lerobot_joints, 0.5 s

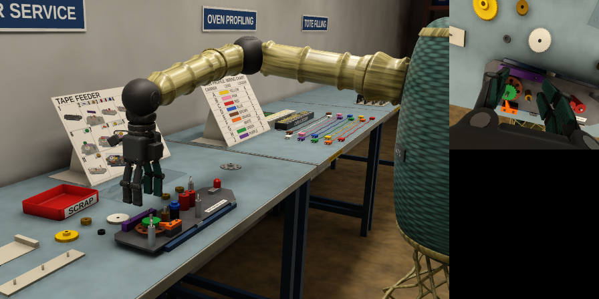R joints 98 33 77 97 95 81 -89, 771 -69 97, 1 -1 -100, -47 -88 0, 64. Torso joints 621. Base. Camera 550 985 488, 3 -97 -25, -100 -3 2
{"j1.pos": 98.0, "j2.pos": 32.8, "j3.pos": 77.0, "j4.pos": 97.2, "j5.pos": 94.9, "j6.pos": 80.8, "j7.pos": -88.9, "grip.pos": 57, "t1.pos": 620.9, "forward.pos": 0.0, "left.pos": 0.0, "turn_left.pos": 0.0}

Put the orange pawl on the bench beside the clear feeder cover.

{"j1.pos": 98.3, "j2.pos": 31.1, "j3.pos": 77.0, "j4.pos": 106.1, "j5.pos": 94.6, "j6.pos": 79.8, "j7.pos": -78.4, "grip.pos": 57, "t1.pos": 621.8, "forward.pos": 0.0, "left.pos": 0.0, "turn_left.pos": 0.0}
